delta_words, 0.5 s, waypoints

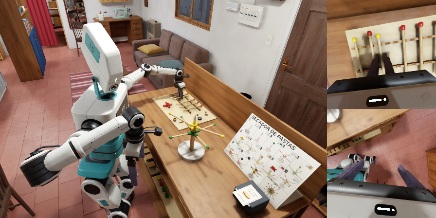R -98 659 540, 0 100 0, -11 0 -99, 128. L 167 924 1560, 16 98 8, 43 1 -90, 17. Base. Camera 949, 0 56 83, 100 -1 0

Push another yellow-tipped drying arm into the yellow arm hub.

L up 14 near 2 close 17 B500500500
